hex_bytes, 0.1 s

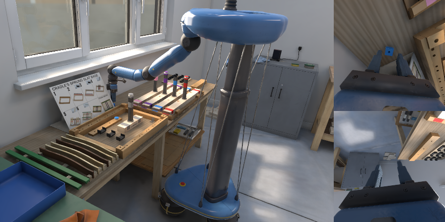R 575 547 2108, 9 81 57, -99 0 15, 44. L -351 739 1783, 0 100 -1, 35 -1 -94, 42. Base. Camera 790, 3 41 91, 100 -7 0

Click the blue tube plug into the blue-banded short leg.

8008008008008008008927FF80180081680C7D98C9800800800
